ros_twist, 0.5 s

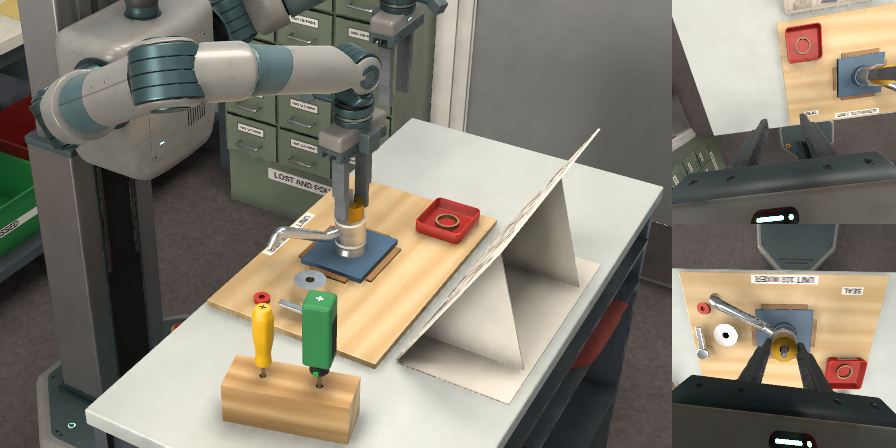R 555 -82 114, 1 0 -100, 13 99 0, 46. L 500 168 210, 0 0 -100, 1 -100 0, 58. Camera 1344 -1508 1150, -42 72 -55, 86 51 1

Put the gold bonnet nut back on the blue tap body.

right_twist: {linear: {x: 0.001, y: 0.000, z: 0.000}, angular: {x: 0.00, y: 0.00, z: -1.07}}
right_gripper: {position: 0.036}
left_twist: {linear: {x: 0.000, y: 0.000, z: 0.000}, angular: {x: 0.00, y: 0.00, z: 0.00}}
left_gripper: {position: 0.058}
